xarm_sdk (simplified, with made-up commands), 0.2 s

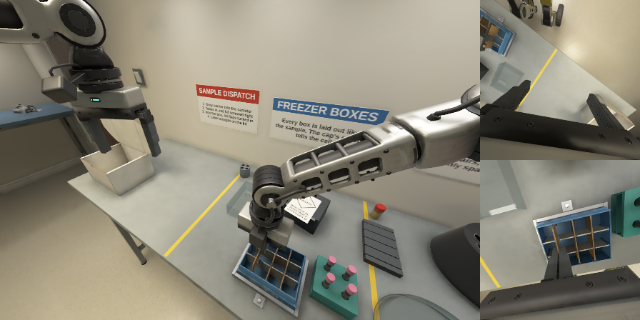R 350 -16 76, 1 0 -100, -39 -92 0, 1. L 401 287 312, 0 0 -100, 0 100 0, 110. Base. Camera 127 11 481, 83 10 -55, 12 -99 0
right.set_servo_cartesian([349.6, -16.2, 76.3, -179.8, -0.8, -22.9])
right.set_gripper_position(6)
left.set_servo_cartesian([400.9, 286.6, 312.1, -179.9, 0.2, -180.0])
left.set_gripper_position(850)
base.move(0.0, 0.0, 0.0)

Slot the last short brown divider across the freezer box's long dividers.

right.set_servo_cartesian([349.8, -16.2, 68.4, -179.8, -0.5, -22.9])
right.set_gripper_position(0)
left.set_servo_cartesian([401.6, 286.6, 311.7, -179.9, 0.1, -180.0])
base.move(0.1, 0.0, 0.0)
